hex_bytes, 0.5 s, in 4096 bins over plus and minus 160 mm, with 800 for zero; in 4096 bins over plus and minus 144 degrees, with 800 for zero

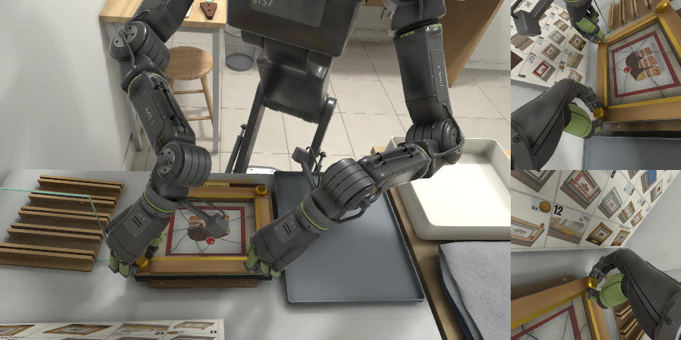R -157 595 294, -11 99 12, -69 1 -73, 16, tips 16 31 124, 23 64 124, 6 61 125, -10 41 58, -21 41 53. L 75 594 304, 0 100 0, 90 0 43, 17, tips 15 -31 124, 24 -63 125, 6 -63 124, -9 -41 63, -21 -39 56. Base. Camera 1452, 7 75 66, 100 -9 0

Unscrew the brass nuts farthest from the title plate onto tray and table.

80080480D77C7FE50BFBE8008008008008008008008008007F48097FB7FC80C7EE80D80180E8037FF502FBE8137DB7F27F98138008028177F57FF7F47C97F87F87DC800800800
